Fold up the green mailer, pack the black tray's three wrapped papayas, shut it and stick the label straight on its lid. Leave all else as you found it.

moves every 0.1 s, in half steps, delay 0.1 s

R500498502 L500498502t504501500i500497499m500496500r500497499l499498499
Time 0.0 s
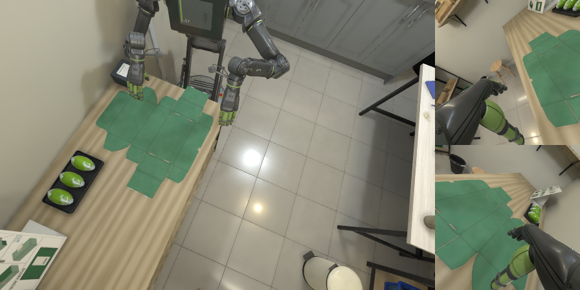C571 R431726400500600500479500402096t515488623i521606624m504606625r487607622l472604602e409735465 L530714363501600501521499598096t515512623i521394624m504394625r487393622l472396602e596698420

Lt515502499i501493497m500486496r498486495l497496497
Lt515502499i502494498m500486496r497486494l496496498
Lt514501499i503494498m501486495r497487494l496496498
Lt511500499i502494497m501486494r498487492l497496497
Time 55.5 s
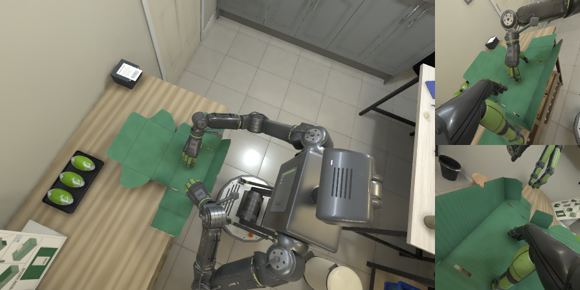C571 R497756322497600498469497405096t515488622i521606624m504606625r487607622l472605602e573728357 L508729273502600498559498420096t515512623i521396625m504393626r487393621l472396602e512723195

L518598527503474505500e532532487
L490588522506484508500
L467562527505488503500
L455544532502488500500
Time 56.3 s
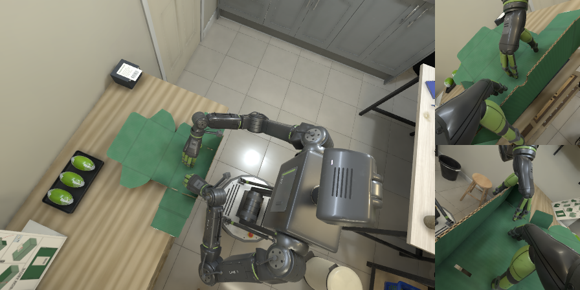C571 R497756322497600498469497405096t515489622i521606624m504607625r487607622l472605602e573728357 L502754285500600500579500438096t515513623i521396625m504393626r487393621l472396602e518732198

L500536500
R501508504506504493500 L502534499
R495478503504506493500
R493446504503508497500t501500501
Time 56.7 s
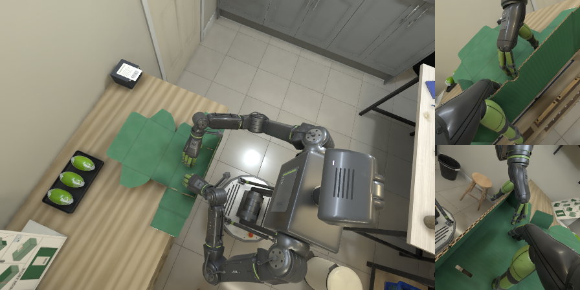C571 R497756322498600499467498405096t514491623i521606624m503605626r487607622l472605602e573728357 L502758286496600503580505440096t515511623i521396625m504393624r487393621l472396602e522734197

R496424501502510499500t500497500m501504499 L501526496
R506420508499512498500t500496500m500510498 Lt499500500m501500502
R519420517495514497500m500511498e502488517 Lt499501500i500497499m501499503
R536420531490518498500
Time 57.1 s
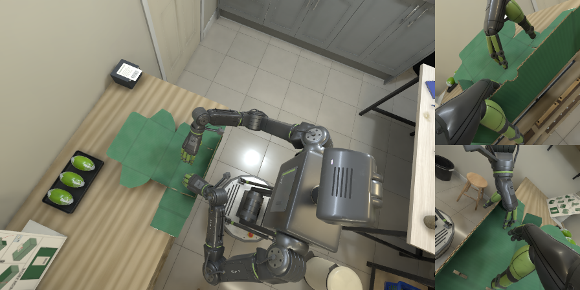C571 R497742323500600499461499408096t515489623i521606624m504600626r487607622l472605602e570723359 L501758286495600503580506440096t515511623i521396625m504394624r487393621l472396602e522734196

R547420542486518497500
R537444536489514495500 Li499500500
R515478516 Li500501500
R500498502 Lm501499503
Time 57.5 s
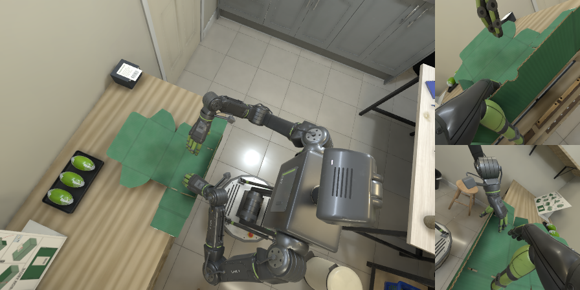C571 R506726330501600491449493414096t515487623i521606624m504606625r487607622l472605602e575722365 L502758286495600503580506440096t514512623i521393624m504394625r487393621l472396602e522734196

hold
Lt501501500
hold
Lm501498502
R493504502
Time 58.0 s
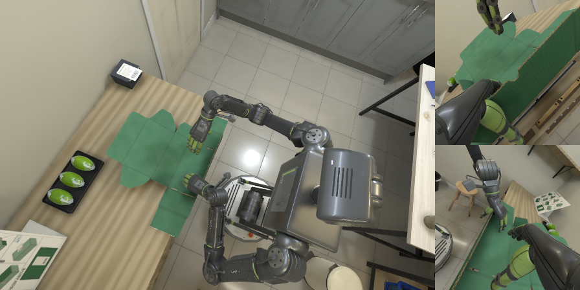C571 R506726330502600491449493414096t515487623i521606624m504606625r487607622l472605602e575722365 L502758286494600504580507440096t515513623i521394624m504394626r487393621l472396602e522734196

R491504502
Lt500499500
Lm501498501
hold
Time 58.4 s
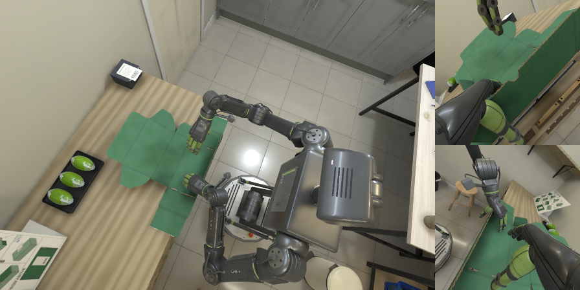C571 R506726330502600491449493414096t515487623i521606624m504606625r487607622l472605602e575722365 L502758286494600504580507440096t516513623i521394624m504394626r487393621l472396602e522734196

Lt499500500m501497501
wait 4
Rt503502501i500501500
Rt525515502i501509496m500506499r500502499
Rt553546493i503523487m500520496r499511496l498503498 Lt501501500
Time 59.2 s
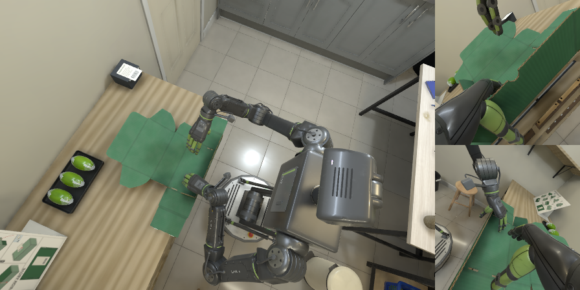C571 R506726330502600491449493414096t515488623i521607624m504606625r487607622l472605602e575722365 L502758286494600504580507440096t515512623i521394624m504394625r487393621l472396602e522734196

Rt556575474i505532478m500530491r498521490l495505496
Rt527589456i505530476m501536481r496530482l492512490
Rt488574458i503516485m501522485l490517484
Ri501505494m500511491 Lt500499500m501497501
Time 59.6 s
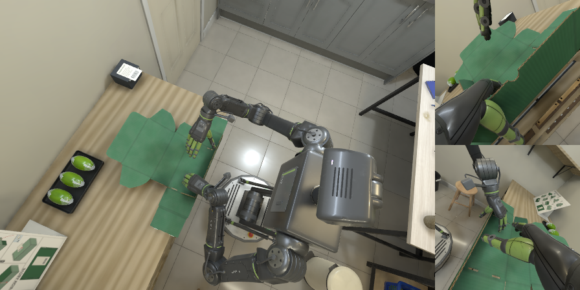C571 R506726330502600491449493414062t581561599i525637605m504638615r485629612l468608600e575722365 L502758286494600504580507440096t515513623i521394624m504394625r487393621l472396602e522734196

Ri500503496m500507493r499507493l496508491
Rt492505498i500502498r499505494
hold
Rt499501499
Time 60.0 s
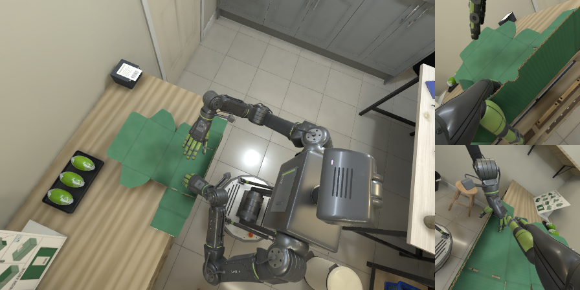C571 R506726330502600491449493414030t557603575i527644597m504653603r483644599l461620589e575722365 L502758286494600504580507440096t515512623i521394624m504394625r487393621l472396602e522734196

Rt499500500i500501499 Lt500499500
hold
Lt500499500
Lt500499500
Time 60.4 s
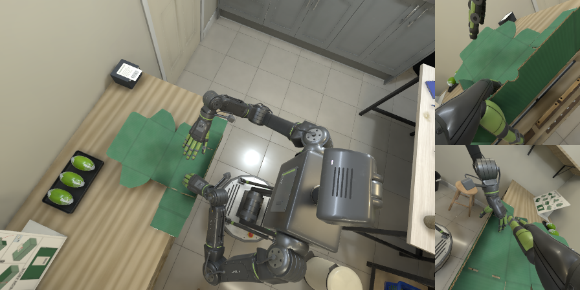C571 R506726330502600491449493414030t555604575i527645596m504654602r482645597l461620589e575722365 L502758286495600504580507440096t516511623i521394624m504394625r487393621l472396602e522734196

Lt500498500
Ri500500499 Lm500497501
Lt500498500
Lt500498500
Ri500501498 Lt500498501
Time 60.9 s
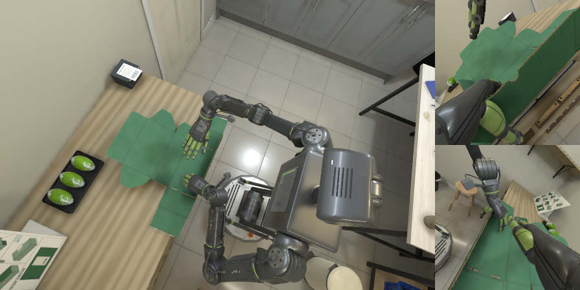C571 R506726330502600491449493414030t555604575i526643598m504654602r482645597l461620589e575722365 L502758286495600503580506440096t516508623i521394624m504394625r487393621l472396602e522734196

Ri500501498
hold
Lm501497502
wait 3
R546514546487502503500 Lt500501499
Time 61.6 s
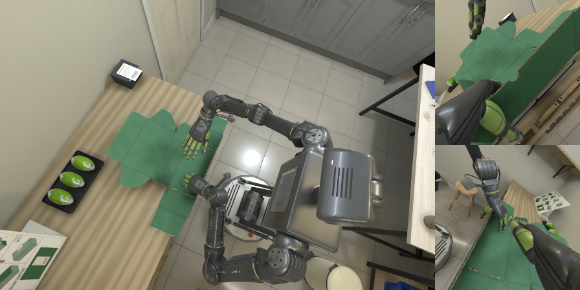C571 R506726330502600491449493414029t555604575i526641600m504654602r482645597l461620589e575722365 L502758286494600504580507440096t516507624i521394624m504394625r487393621l472396602e522734196

R598528588474506506500
R619536597470508505500
R613536579472508506500e641534512 Lt500500501m500496501
R601540557476510505500l499502497e631530495
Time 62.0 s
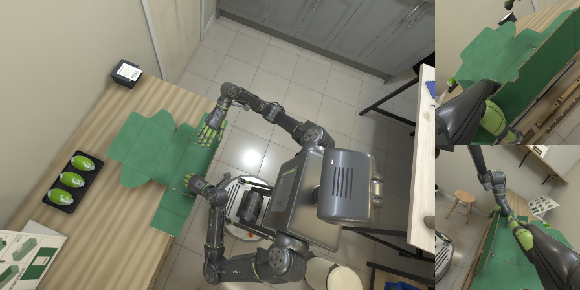C571 R525732345497597474446476419029t555604575i526641600m504654602r482645597l461620588e596728371 L502758286494600503580507440096t516507623i521394624m504394625r487393621l472396602e522734196

R591542539478512505500e622526482
R582542520480512505500e610524471 Lt500499500
R573542505483512504500e599524458 Lt500500499
R566546483485516504500 Lm502499502
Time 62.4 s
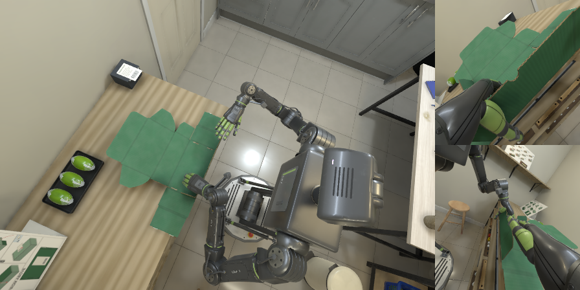C571 R545740351488591460441461429029t555604575i526641600m504654602r482645597l460620589e623734367 L502758286495600503580506440096t516507624i521394624m504391625r487393621l472396602e522734196

R561550461488520505500 Lm502500502
R555560441490528506500
R544572430492532506500 Lm502500502
R512582449495522503500 Lm502501502
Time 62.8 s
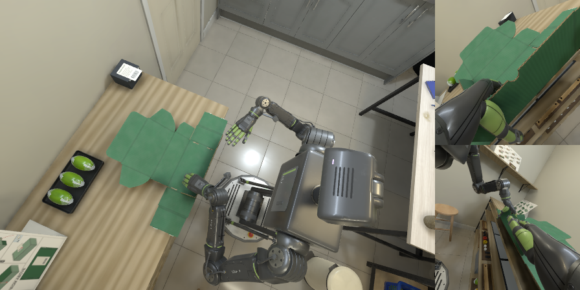C571 R558752341476586455432452444029t555604575i526641600m504654602r482645597l460620589e644740350 L502758286494600503580506440096t515507623i521394624m504392625r487393621l472396602e522734196

R483582475498510500500
R479554495 Lt501500500
R489520502 Lm501503502
R496502501
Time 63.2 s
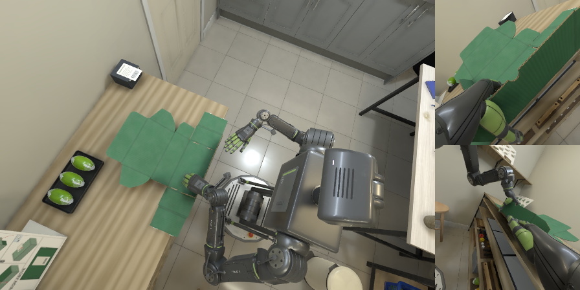C571 R557765336472585456429451450029t555604575i526641600m504654602r482645597l460620589e649744336 L502758286494600503580507440096t516508623i521394624m504392625r487393621l472396602e522734196

hold
Lm501502502
hold
Lm501503502
R498498501
Lt499500500
hold
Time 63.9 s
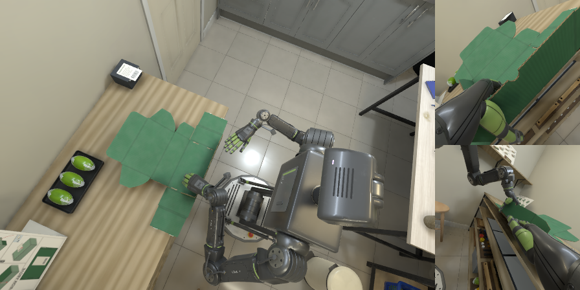C571 R557765336472585456429451450029t555604575i526641600m504654602r482645597l460621588e649744336 L502758286495600504580507440096t515508623i521394624m504393625r487393621l472396602e522734196

Lm500503502
Lm500504502
hold
hold
hold
hold
Lm501505503
hold
hold
hold
hold
hold
Rl500502497 Lm501506503
Lt501500500
hold
hold
hold
Lm501506503
hold
Lt499500500
hold
Lm501507503
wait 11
Lt501500500m501507502
hold
hold
hold
hold
hold
Lt499500500m501508503
hold
hold
hold
hold
hold
hold
hold
Lm501508503
Lm501508504
Rl499502497
hold
hold
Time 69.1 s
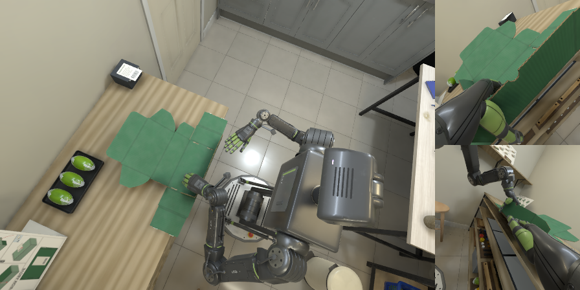C571 R557765336472585456429451450029t555604575i526642599m504654602r482645597l460621588e649744336 L501758286494600504580507440096t516508623i521394624m504394626r487393621l472396602e522734196

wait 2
Lt501500500
Lm501508502
hold
R488498505
R470494515
R458492531502498499500
R459494550505494495500i501502497 Lt499500500
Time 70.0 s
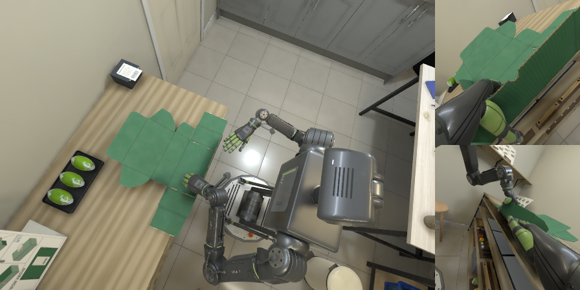C571 R554765337472585456429451450029t555604575i526642599m504654602r482645597l460621588e646744338 L501758286494600504580507440096t516508623i521394624m504393625r487393621l472396602e522734196

R463498561508492492500l500501499e447496557
R456496555509492490500l499502497
R446494543511492490500 Lt500503501
R439492532511488488500r497500500l500501499 Lt500504500
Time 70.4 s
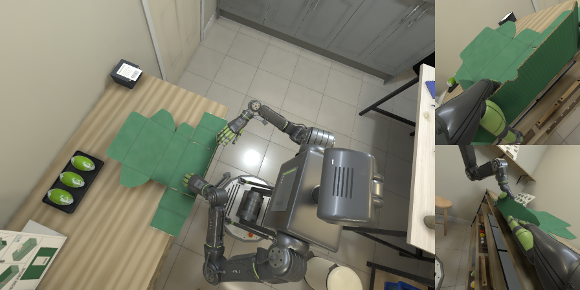C571 R546764349479588459430457444029t555604575i527641600m504654602r485645598l460622587e635743350 L501758286494600503580507440096t515508623i521394624m504394625r487393621l472396602e522734196

R435492521511482488500l500500499
R428490507513474489500
R428486493517466490500m498500500l500501498 Lm500507503
R430480481524464487500m498500500
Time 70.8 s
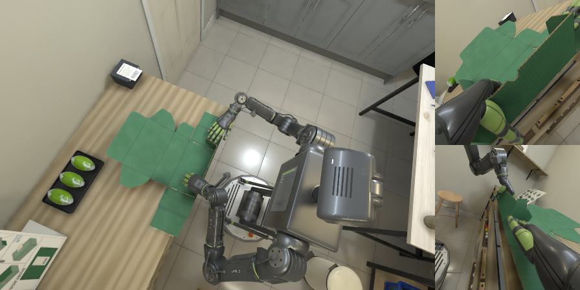C571 R532762354493594466438469428029t555604575i527641600m505653602r482645597l460621587e611738363 L501758286494600503580507440096t516512623i521394624m504394625r487393621l472396602e522734196

R442476469529464484500m498500499
R456472461532462485500
R477474457530466489500i500502497m500501499e438468512 Lt499500500m501506503
R503480455524474494500i500503496m501501500e475474517
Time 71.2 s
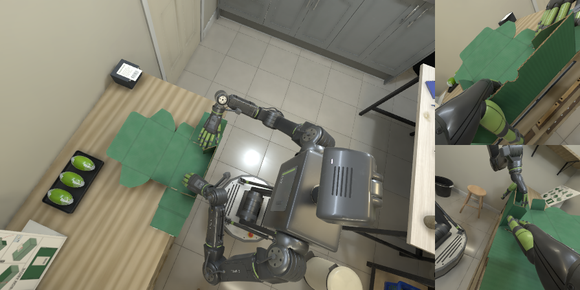C571 R522758349509598484456489411029t555604575i526641600m503653602r482645598l460622585e595732366 L501758287494600504580507440096t516512623i521394624m504394625r487393621l472396602e522734196

R518488461515482497500t499501499e500484518
R515496473506490499500i502503495m501499501
Rt500502498i502503495
Ri503503494 Lm502505502
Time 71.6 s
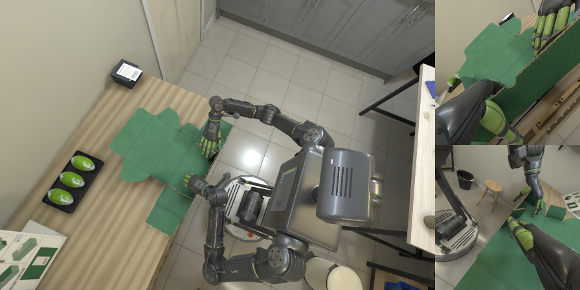C571 R524755343514599498469502405029t554604576i525641600m504654602r482645598l460623585e592729369 L501758286494600504580507440096t515513623i521394624m503394625r487393621l472396602e522734196

R497488495t502501497i503503494e497492505
R492454498i503503493e488468524
R484420506t503501497e477448536 Lt501499500
R476402521t502501497i502503493e470432540 Lm503505503
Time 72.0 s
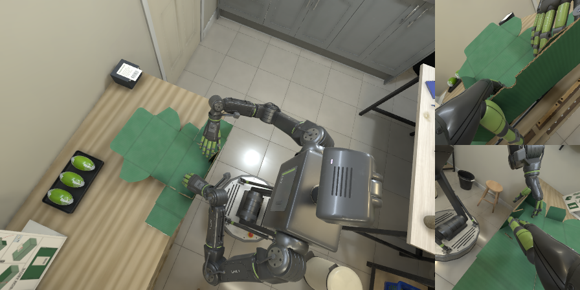C571 R523749343514599498469503405030t555604575i527643597m504653602r482645598l460623585e589722373 L501758286494600504580507440096t515512623i521394624m503394625r487393621l472396602e522734196

R492412541496514501500t500500499e498442541
R538442565487544503500t499500501i500502498 L505528497491502487500t500499500m502505503
R572474577480566505500i499501500 Lt500499500m502504503
R569494579481566510500i499501501e651502524 Lt500499500
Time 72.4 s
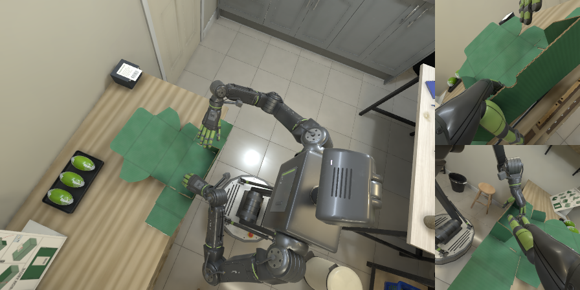C571 R526733353511599490450496413031t556604573i528646591m504653602r482645598l460623585e603715382 L501758286494600504580507440096t515511623i521394624m504395625r487393621l472396602e522734196

R542504574483552510500t500499501i499499502e616504505 Lt500498500
R513514573486534509500t501499501i499497504 Lt500497500m502503502
R487532577488522505500t500500501i499496505 Lm503504502
R466558582491512504500 Lt500499500
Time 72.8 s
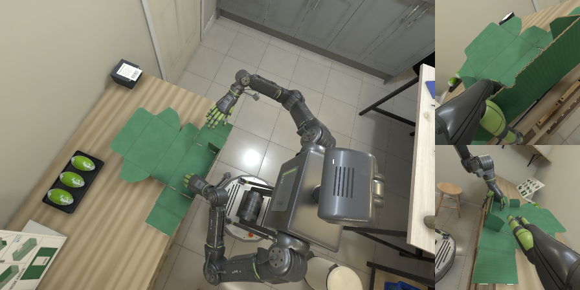C571 R534735368497597476425482437031t556604575i527645594m504653602r482645598l460623585e619716382 L501758286494600503580507440096t516508623i521394624m503393625r487393621l472396602e522734196

R448578580491508504500i500499502
R432584560493506504500t501500499
R420580540497506505500t500500499
R410574530500508508500
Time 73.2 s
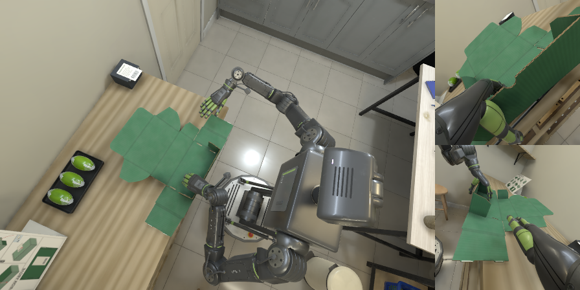C571 R522750383492595469422475443030t556604574i527644597m504653602r482645598l460623585e605721379 L501758286494600503580507440096t515508623i521394624m504394625r487393621l472396602e522734196

R404568524503510513500
R398564521506512516500
R409554517509512514500 Lt501500500
R449530508
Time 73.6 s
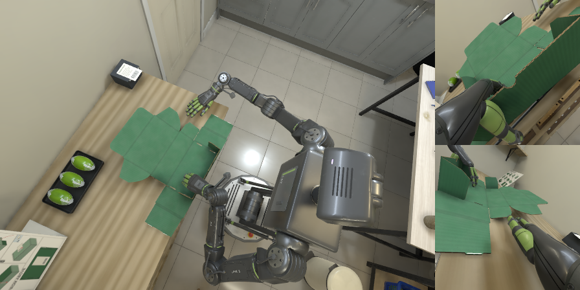C571 R505763388482594471420469449030t555604574i527643597m504653602r482645598l460623585e590721374 L501758286494600503580507440096t515508623i521394624m504394625r487393621l472396602e522734196

R483508502 Lm503503502
hold
Lm503502502
Lm503502503
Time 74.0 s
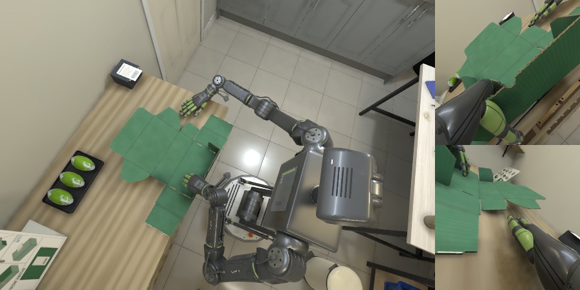C571 R498767390478594474420467450030t556604574i527643597m504653602r482645598l460623585e584720372 L501758286494600503580507440096t516508623i521394624m504394625r487393621l472396602e522734196

L505526497
Lt499500500m503502503
R498500501
hold
hold
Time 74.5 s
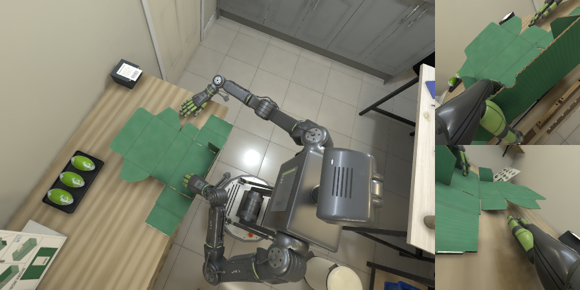C571 R498767390478594474420468450030t556604574i527643597m504653602r482645598l460623585e583720372 L501758286494600503580507440096t515508623i521394624m504394625r487393621l472396602e522734196

hold
Lm503501502
hold
hold
hold
hold
hold
hold
hold
Lm503500502
hold
hold
hold
hold
hold
hold
hold
Lt501500500
hold
hold
hold
Lm503499502
hold
Lt499500500
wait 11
Lm502499501
R500502498500498500500
R517506490500490500500
R532512479500480500500
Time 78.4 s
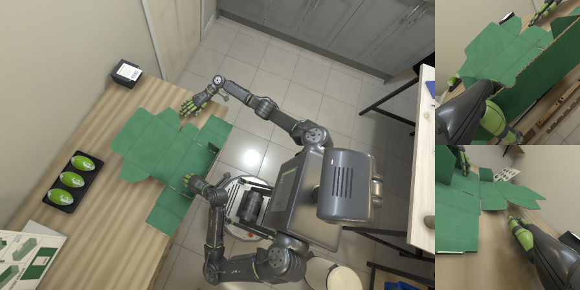C571 R499767389478594474420467449030t556604574i527643597m504653602r482645598l460623585e584720372 L501758286494600503580507440096t515508623i521394624m504393625r487393621l472396602e522734196

R516512459500484500500
R489506442499494498500 Lm503500502
R495492443497496495500
R520478460494492490500
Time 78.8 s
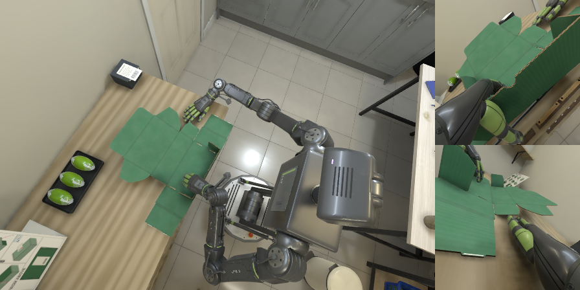C571 R502769381481594472425468442030t556604574i527643597m504653602r482645598l460623585e587724371 L501758286494600503580507440096t515508623i521394624m504393625r487393621l472396602e522734196

R535464474493486486500
R531452481492478484500
R522452477494476484500
R514462466497478489500 Lm503500503
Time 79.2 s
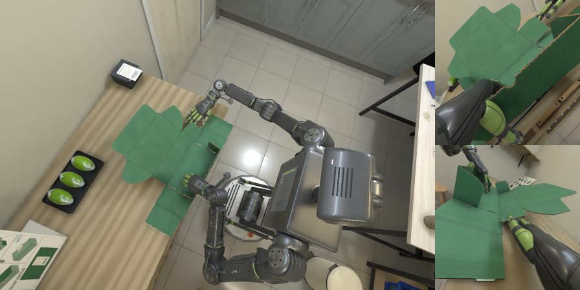C571 R508762374493594467429472436029t556604574i526643597m504653602r482645598l460623585e590724372 L501758286494600503580507440096t515508623i521394624m504393625r487393621l472396602e522734196

R514472452497494495500e526508504 Lt501500500
R515478440499516498500
R508484434503528495500i502502498
R498484432508530492500i503502498
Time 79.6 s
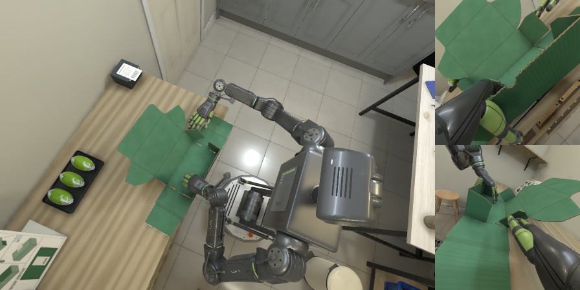C571 R512755362499594465427475436029t556604574i526643598m504653602r482645598l460623585e599726373 L501758286494600503580507440096t516508623i521394624m504394626r487393621l472396602e522734196

R486488431511530488500i501501499
R478494429514530483500m503502498
R473504432514528483500i499499501 Lt499500500m503504502
R469516439512524486500m502501499
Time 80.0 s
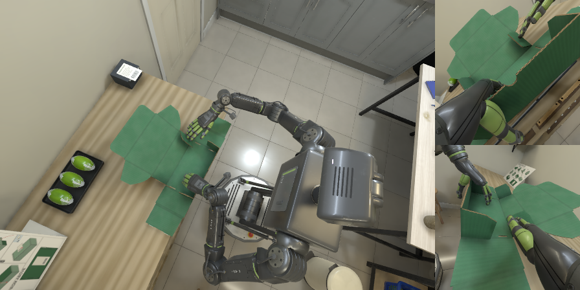C571 R511753350500596473414487451030t556604574i528644596m503653602r482645598l460623585e601728372 L501758286494600503580507440096t516508623i521394624m504390625r487393621l472396602e522734196

R472530446507518489500 Lm502505501
R475536451504512491500 Lm502506501
R483528469r501500500 Lm502507502
Rm499499501
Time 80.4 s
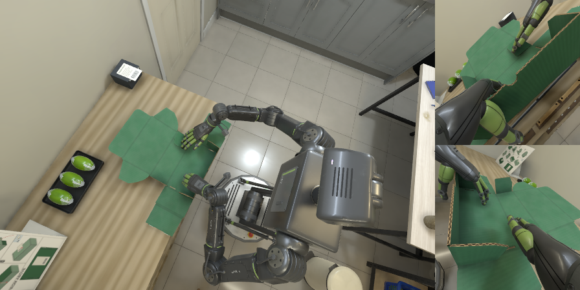C571 R505759337505598479407497464030t556604574i527643597m505654601r482645597l460623585e595732366 L501759286494600503580507440096t515508623i521394624m504390624r487393621l472396602e522734196

Lm502508503
R497498503r501499501 Lm502509503
R476484515
R448466529 Lm502510504
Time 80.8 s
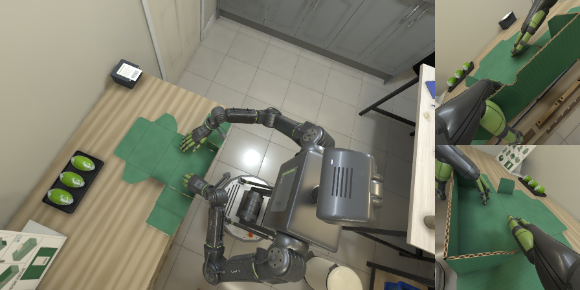C571 R504759337506598479407497464030t556604574i527643597m505654602r483645597l460623585e595732366 L501759286494600503580507440096t515508623i521394624m504390624r487393621l472396602e522734196

R435448546
R440438551498500500500 Lm501511504
R459442525474494506500r499500500 Lm501511503
R477456486443486513500 Lm501511503
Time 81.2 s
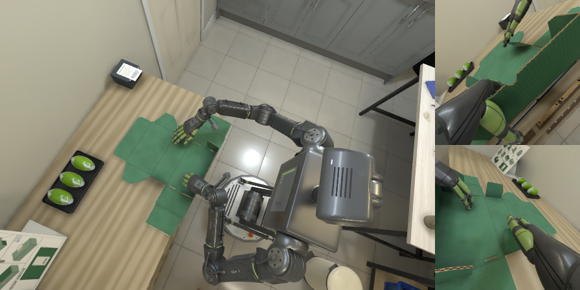C571 R493749345506597478407498464030t556604574i527643597m504653602r483644598l460623585e583725368 L501758286494600503580507440096t515508623i521394624m504391625r487393621l472396602e522734196

R489464470432484508500 Lm501511503
R490464473433486498500 Lm501512503
R484464480439490489500 Lm502512504
R481470485447492481500
